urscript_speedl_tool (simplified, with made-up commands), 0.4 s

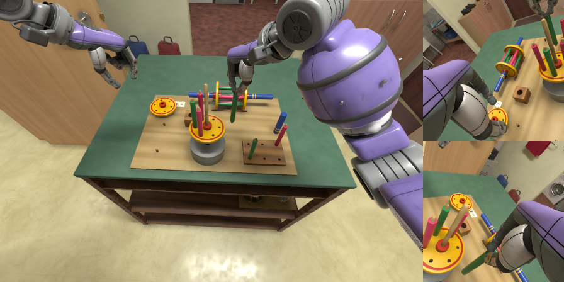R 63 285 371, -3 100 3, -51 -4 86, 0, tips 15 39 124, 17 56 125, 6 45 62, -10 42 56. L -216 268 392, 3 100 4, -70 5 -71, 17, tips 15 -24 125, 15 -70 125, 7 -44 74, -10 -40 66. Base. Head 3 53. Camera 549, 0 80 60, 100 0 0

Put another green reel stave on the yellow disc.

right: speedl(in_tool([0.083, 0.095, -0.002, 0.00, 0.01, -0.23]), a=5)
right: rq_move(254)
right: set_thumb([0.000, 0.000, 0.000])
right: set_index([0.000, 0.000, 0.000])
right: set_middle([0.000, 0.000, 0.000])
right: set_ring([0.000, 0.000, 0.000])
left: speedl(in_tool([0.000, 0.000, 0.000, 0.00, 0.00, 0.00]), a=5)
left: rq_move(209)
left: set_thumb([0.000, 0.000, 0.000])
left: set_index([0.000, 0.000, 0.000])
left: set_middle([0.000, 0.000, 0.000])
left: set_ring([0.000, 0.000, 0.000])
set_base([0.000, 0.000, 0.000])
set_head([0.00, 0.00])
